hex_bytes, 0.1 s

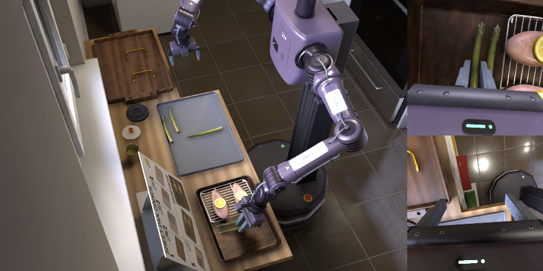R -95 1439 1621, 6 98 17, 97 -9 21, 110. L 126 1572 836, -37 92 -14, -34 0 94, 17. Base. Camera 1592, -1 78 63, 100 1 0

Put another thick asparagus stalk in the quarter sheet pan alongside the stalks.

80080080080080080000082F806784800800800C01800800800
